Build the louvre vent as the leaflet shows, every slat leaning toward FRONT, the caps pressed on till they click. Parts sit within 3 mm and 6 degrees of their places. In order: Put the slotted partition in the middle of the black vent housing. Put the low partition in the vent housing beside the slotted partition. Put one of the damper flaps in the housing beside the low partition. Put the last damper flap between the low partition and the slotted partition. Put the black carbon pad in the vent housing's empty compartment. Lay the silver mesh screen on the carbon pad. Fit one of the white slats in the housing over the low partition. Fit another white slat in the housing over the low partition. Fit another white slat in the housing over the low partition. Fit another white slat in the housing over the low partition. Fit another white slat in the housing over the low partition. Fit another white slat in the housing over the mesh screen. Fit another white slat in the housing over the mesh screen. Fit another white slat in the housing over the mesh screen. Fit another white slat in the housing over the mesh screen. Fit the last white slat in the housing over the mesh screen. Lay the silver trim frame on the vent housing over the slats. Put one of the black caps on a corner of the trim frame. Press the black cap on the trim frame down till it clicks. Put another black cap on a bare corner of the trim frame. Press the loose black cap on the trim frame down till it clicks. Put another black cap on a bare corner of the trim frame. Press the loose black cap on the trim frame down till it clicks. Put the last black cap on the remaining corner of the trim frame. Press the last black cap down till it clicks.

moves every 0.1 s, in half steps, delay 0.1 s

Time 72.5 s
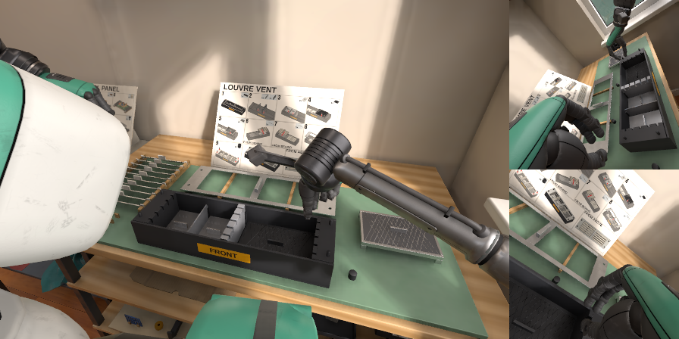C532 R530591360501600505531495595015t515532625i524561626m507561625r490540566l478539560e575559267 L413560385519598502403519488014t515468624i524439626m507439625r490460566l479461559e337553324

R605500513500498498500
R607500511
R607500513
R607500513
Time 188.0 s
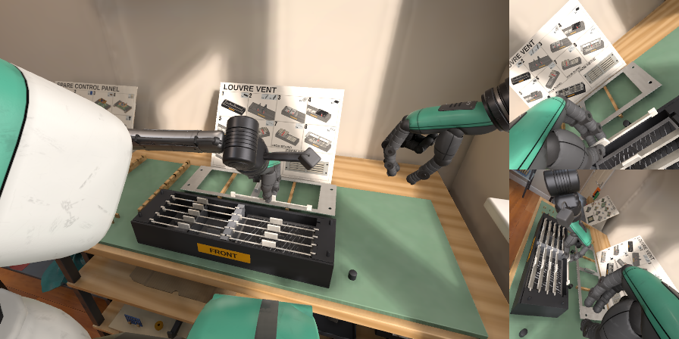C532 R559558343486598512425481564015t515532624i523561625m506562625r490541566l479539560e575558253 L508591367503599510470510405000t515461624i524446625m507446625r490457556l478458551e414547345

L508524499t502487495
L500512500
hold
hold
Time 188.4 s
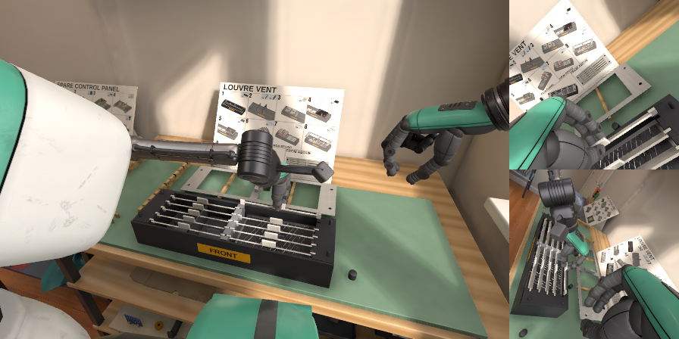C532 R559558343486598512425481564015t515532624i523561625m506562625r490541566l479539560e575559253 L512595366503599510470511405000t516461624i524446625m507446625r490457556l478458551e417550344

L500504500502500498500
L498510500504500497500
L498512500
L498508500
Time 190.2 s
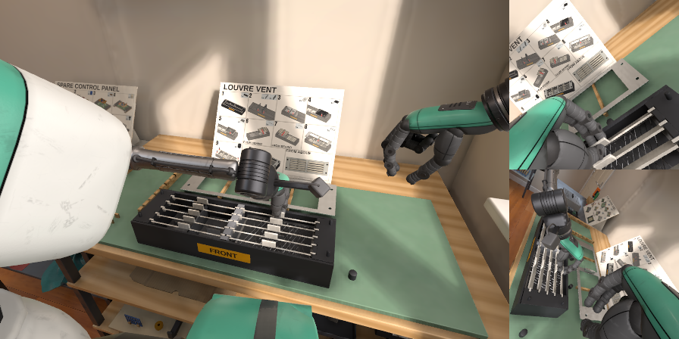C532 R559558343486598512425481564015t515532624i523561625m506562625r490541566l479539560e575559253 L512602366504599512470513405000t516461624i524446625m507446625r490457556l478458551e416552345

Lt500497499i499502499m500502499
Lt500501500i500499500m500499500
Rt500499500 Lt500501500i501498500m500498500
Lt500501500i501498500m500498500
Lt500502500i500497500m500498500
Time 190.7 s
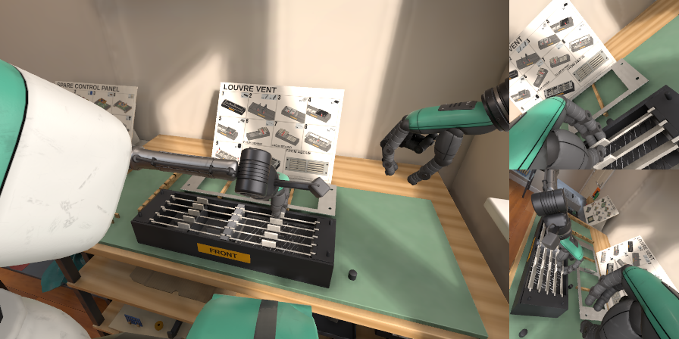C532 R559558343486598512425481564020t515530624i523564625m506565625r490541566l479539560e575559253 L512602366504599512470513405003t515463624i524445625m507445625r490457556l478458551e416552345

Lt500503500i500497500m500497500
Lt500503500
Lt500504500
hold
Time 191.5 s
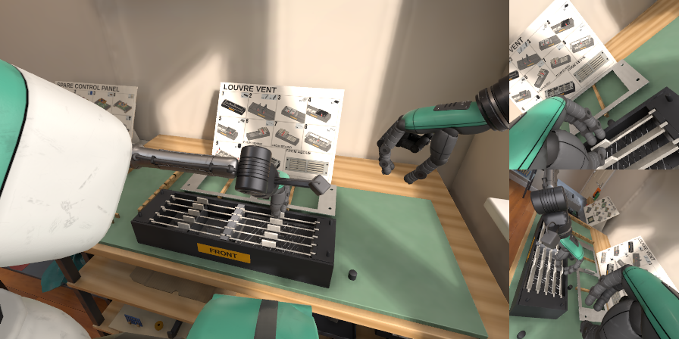C532 R558559345485598512425481563020t515530624i523564625m506565625r490541566l479539560e575559254 L512600366504599512470513405010t515466623i524441625m507441625r490457556l478458551e416551345

R456524555500492498500 L465450507500514500500t500499501i500499500m500499500r500500503l500502504
R445528567500490498500 L437452513500524500500r500501504l500501503e413478515
R440532574500488498500 L416458517502530498500r500502507l501502506
R439532578500488498500e493494574 L402462519502532498500r500501504l501500503
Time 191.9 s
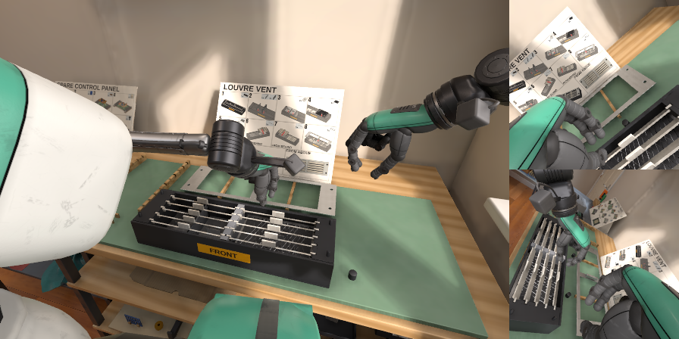C532 R548564357486599510421483558020t515530624i523564625m506565625r490541566l479539560e575558264 L502590368506599512458513410011t516466624i524440625m507441625r490458559l478459554e406548347

R437534578500490498500e487494577 L398466519500534498500i499500500r500499504l500500503
R439532578499490496500 L398464521500534498500r500500502l500500502
R439534578499488496500 L398464519500534498500r500500502
R439534578500488498500 L398466519500534500500e386512466
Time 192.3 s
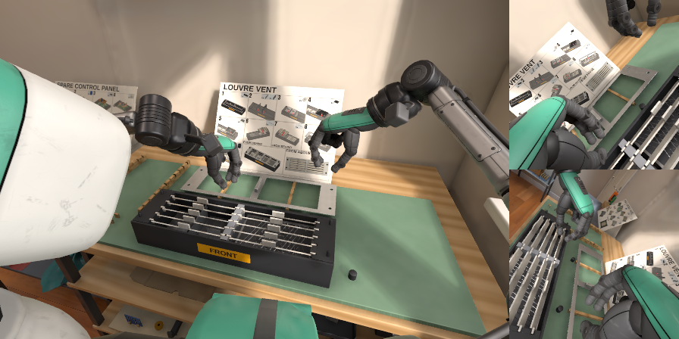C532 R534572374488599507416486552020t515530624i523564625m506565625r490541566l479539560e572557280 L481582373511599511438515423011t516466624i523440625m507440625r490459564l478460558e378548347

R439534578500490498500 L398466519500534500500r500501501l501500501e395512459
R439534578500490498500 L400464521500534498500r500501501e406514455
R439534578502488498500 L400464521500534498500r500501501l500501501e418516453
R439534578502488498500 L398464521500534498500
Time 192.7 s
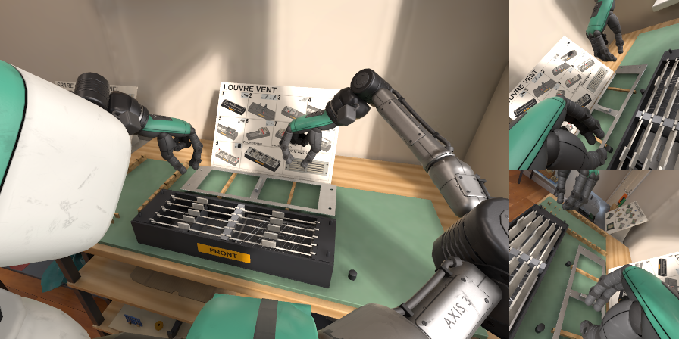C532 R521579391489599505411488544020t515530624i523564625m506565625r490541566l479539560e564558299 L459575377514599509421516441011t516466624i523440625m507440625r490460565l479460559e356551339

R441534577500490498500 L398462519502534498500
R441536579499490496500 L398464519502534498500
R443538577499490496500 L398466521500534498500
R449550564500490498500 L404468520500534498500
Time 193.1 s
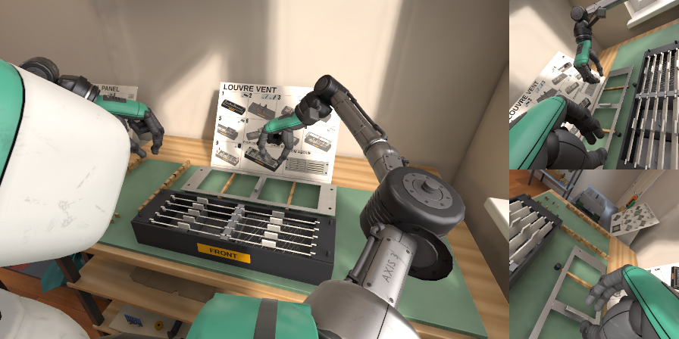C532 R508587408490599503408490537020t515530624i523564625m506565625r490541566l479539560e549559317 L438567381517598507409518462011t516466624i523440625m507440625r490460566l478461560e343555329

R461562550500490498500 L410470519500532500500e488500488
R480566529500492498500 L423472515500526500500e495494495
R492560513502494498500 L437476511500522500500e497496496
R501550504502496498500 L451482509500514500500
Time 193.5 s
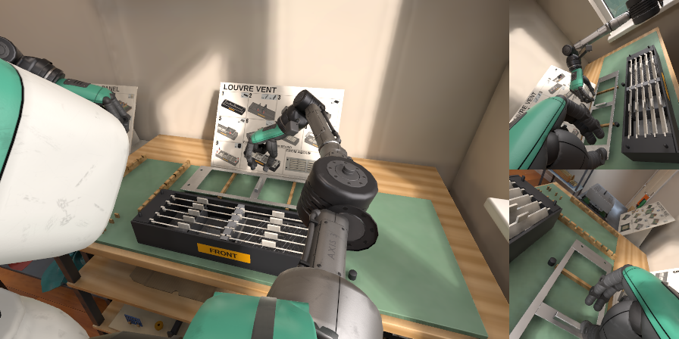C532 R501599416491600501405491530020t515530624i523564625m506565625r490541566l479539560e529561329 L419562385519598503403519482011t516466624i523440625m507440625r490460566l478461560e339556326

R500536500 L465486507500508500500
R500520500 L480494503
hold
R500498500500498500500
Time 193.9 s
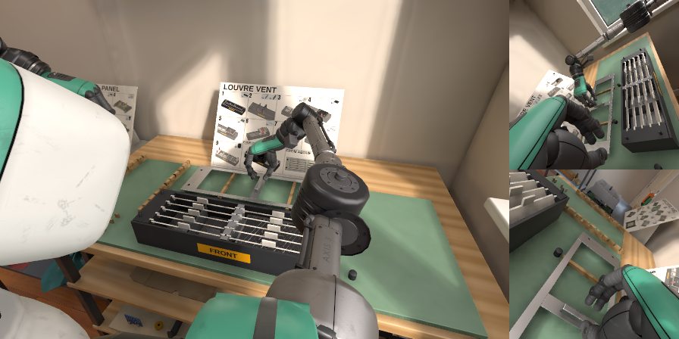C532 R501606417492600502405492529020t515530624i523564625m506565625r490541566l479539560e526564329 L413559386519598503403519488011t516466624i523440625m507440625r490460566l478461560e339556325

hold
L500498500
hold
R497496494500500498500
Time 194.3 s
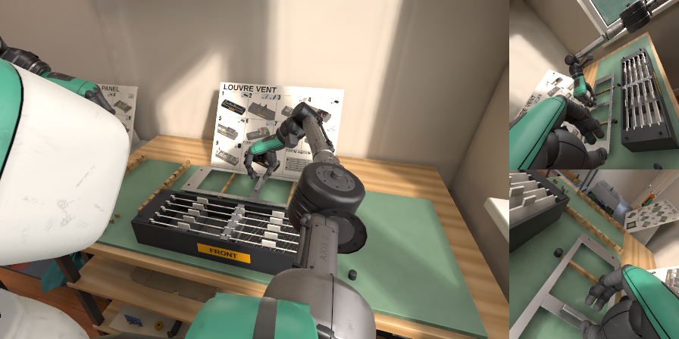C532 R501606417492600501404492528020t515530624i523564625m506565625r490541566l479539560e525564330 L413559386519598502403519488011t516466624i523440625m507440625r490460566l478461560e339556325

R493494491501500496500
R495502493
R497512496
R500522500
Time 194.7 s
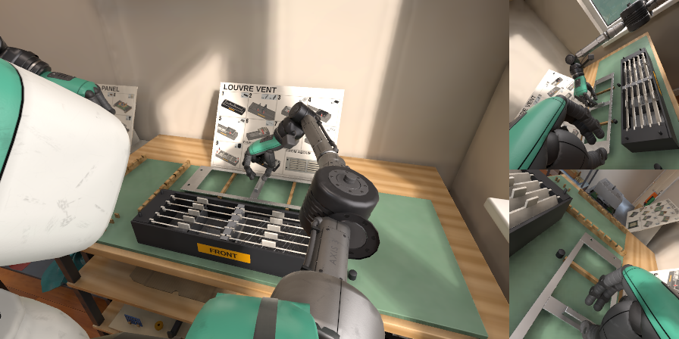C532 R500606416494600502404493528020t515530624i523564625m506565625r490541566l479539560e529564328 L413559386519598502403519488011t516466624i523440625m507440625r490460566l478461560e339556326

R500524500
R500522500
R500516498
R500508498
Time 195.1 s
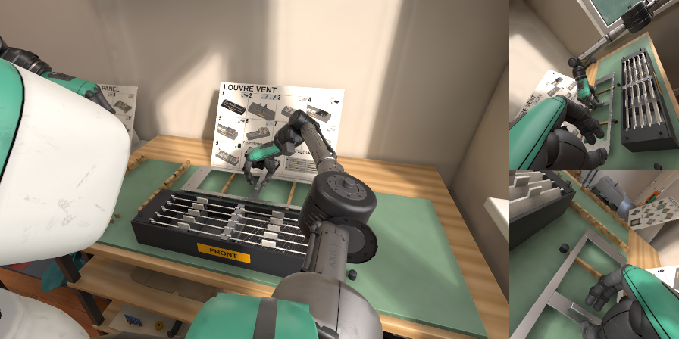C532 R500611416494600502404493528020t515530624i523564625m506565625r490541566l479539560e529567328 L413559386519598502403519488011t516466624i523440625m507440625r490460566l478461560e339556326

R500504500
hold
hold
hold
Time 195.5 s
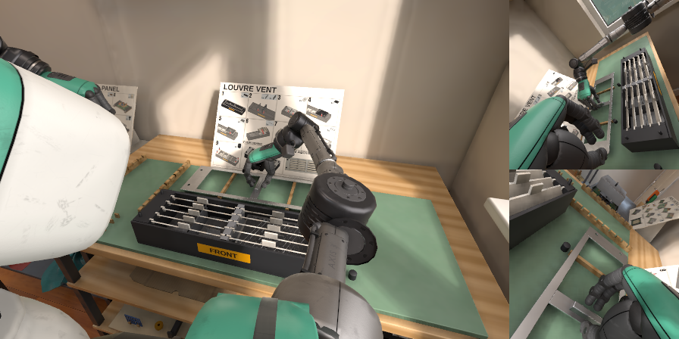C532 R500612416494600502404493528020t515530624i523564625m506565625r490541566l479539560e529567328 L413559386519598502403519488011t516466624i523440625m507440625r490460566l478461560e339556326

Rt500502500i500499500m500498500
Rt500504500i500496500m500496500
Rm500496500
Rt500504500i500496500m500495500
Rt500503500i500496500m500495500
Rt500503500i500496500m500495500
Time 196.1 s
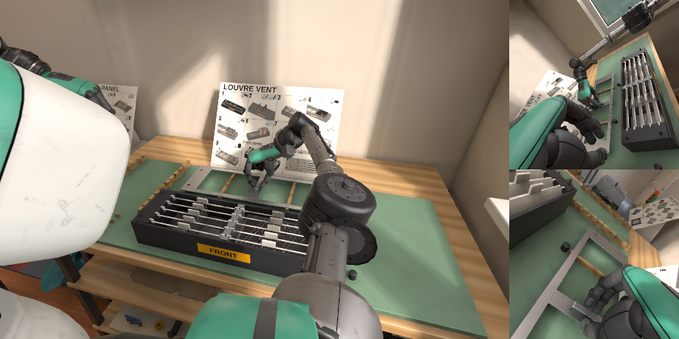C532 R500612416494600502404493528012t515533624i523560625m506560625r490541566l479539560e529567328 L413559386519598502403519488011t516466624i523440625m507440625r490460566l478461560e339556326

Rt500498500i500496500m500495500
Ri500496500m501500500
Rt500503499i500499500m500499499
Rt500510498i499498499m500497498r500500498l500500499
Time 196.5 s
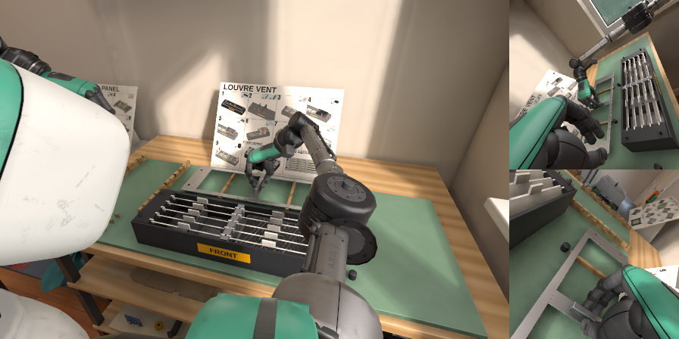C532 R500612416494600502404493528009t515532624i524556626m506557626r490541566l479539560e529567328 L413559386519598502403519488011t516466624i523440625m507440625r490460566l478461560e339556326

Rt501515496i499496498m499494497r500500497l500500497
Rt501515496i499494498m500493497
Ri499493498m500492497r500500497l501500497
R500498500r499500497
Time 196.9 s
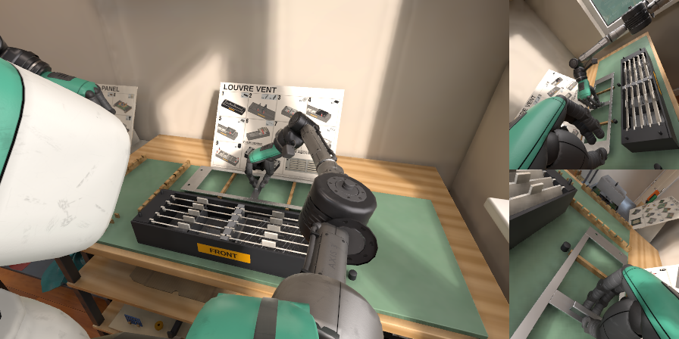C532 R500612416494600502404493528006t515536624i523556625m506556625r491540563l479539557e529567328 L413559386519598502403519488011t516466624i523440625m507440625r490460566l478461560e339556326

R500496500i499493497l501501498
R500486500r500500497l500500498
R500470500
R500450498t501514495r500501497l500500498
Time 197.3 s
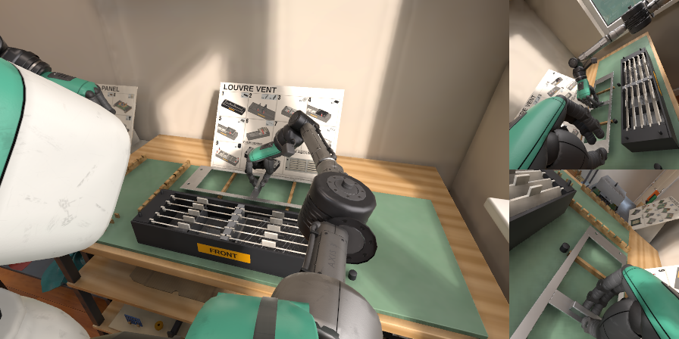C532 R500611416494600502404493528006t515535624i524556625m507556626r490540560l479540554e529567328 L413559386519598502403519488011t516466624i523440625m507440625r490460566l478461560e339556326

R499432496e505464503
R497416490e514458496
R493410479i498495498r500501498l500501499e530462485
R487430455e562480469
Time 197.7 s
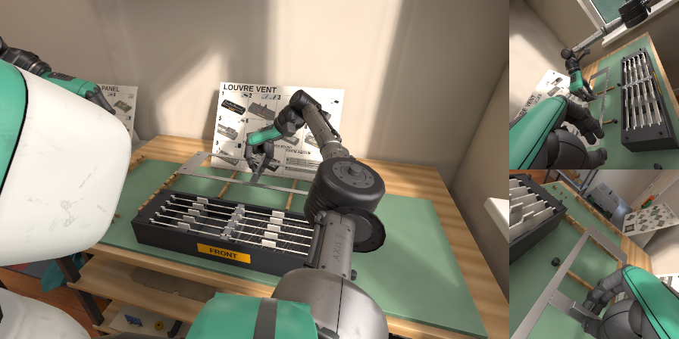C532 R499596415494600502404494528005t515535624i524556625m507556626r490541558l479540553e531561328 L413559386519598502403519487011t516466624i523440625m507440625r490460566l478461560e339556326

R484458434e582496454
R480478418i499494498r499501499l500501499e585504445
R474488405500500502500e582506437
R470496395e575506434
